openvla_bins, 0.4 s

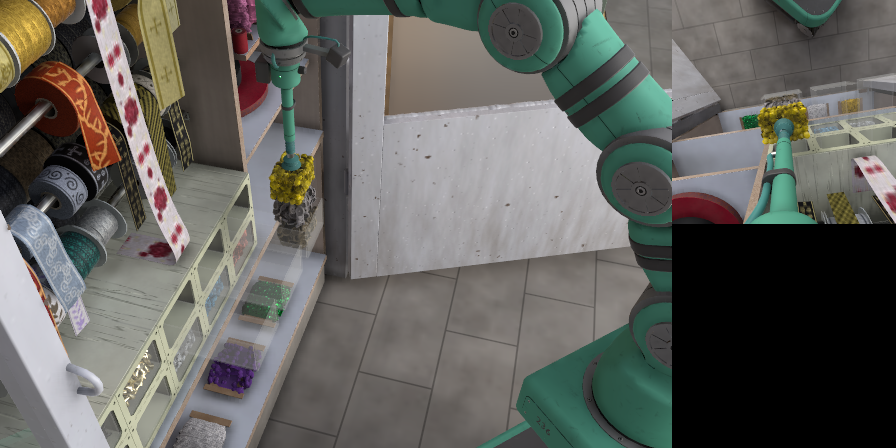R -75 -99 1170, 0 72 69, -28 66 -69, 0. Camera 1566, -1 -72 -69

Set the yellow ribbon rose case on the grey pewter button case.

130 117 117 128 128 128 255
